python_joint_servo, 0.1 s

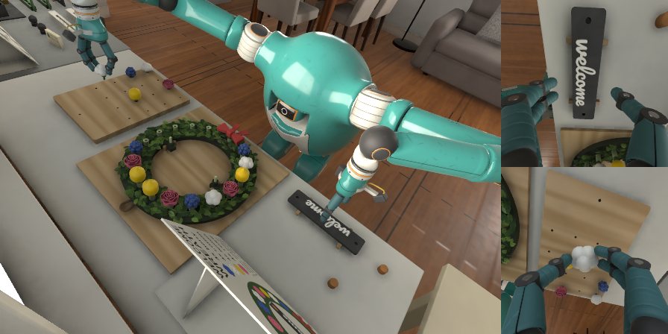R joints 120 92 -69 78 -80 105 -95, 549 -451 921, 1 1 -100, 36 -93 -1, 34, tips 0 -27 145, 12 22 146, -12 27 146. L joints 139 114 -93 141 -72 89 55, 339 319 844, -1 0 -100, 100 2 -1, 80, tips 0 49 146, 12 -48 147, -12 -48 147. Torso joints 294. Base. Camera 855 368 1413, -57 -37 -74, -68 71 16
right.servo_j([2.090, 1.600, -1.197, 1.358, -1.390, 1.827, -1.658])
right.gripper.move(0.034)
right.move_thumb(0.000, -0.027, 0.145)
right.move_index(0.012, 0.022, 0.146)
right.move_middle(-0.012, 0.027, 0.146)
left.servo_j([2.423, 1.997, -1.628, 2.460, -1.256, 1.549, 0.967])
left.gripper.move(0.080)
left.move_thumb(0.000, 0.049, 0.146)
left.move_index(0.012, -0.048, 0.147)
left.move_middle(-0.012, -0.048, 0.147)
torso.move(0.294)
base.move(0.000, 0.000, 0.000)

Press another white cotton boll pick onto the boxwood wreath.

right.servo_j([2.145, 1.548, -1.234, 1.446, -1.353, 1.815, -1.509])
right.gripper.move(0.019)
right.move_thumb(0.000, -0.019, 0.143)
right.move_index(0.012, 0.016, 0.145)
right.move_middle(-0.012, 0.019, 0.145)
left.servo_j([2.420, 1.996, -1.630, 2.461, -1.259, 1.546, 0.967])
torso.move(0.295)
